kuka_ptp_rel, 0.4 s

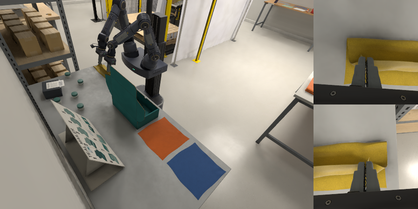R joints -53 35 -38 113 -8 30 26, 454 -84 60, 29 0 -96, 0 -100 0, 2. L joints -25 31 1 110 -41 40 55, 455 68 60, 27 0 -96, 0 -100 0, 2. Torso joints 426. Base. Camera 1037 1215 885, -53 -49 -69, -74 67 10

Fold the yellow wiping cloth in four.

R: PTP_REL {A1 -11.38, A2 1.63, A3 -9.39, A4 10.46, A5 -4.28, A6 -15.63, A7 8.28}
R: GRIP(0.0)
L: PTP_REL {A1 -12.22, A2 -2.07, A3 -10.70, A4 10.83, A5 -18.94, A6 -11.12, A7 22.78}
L: GRIP(4.4)
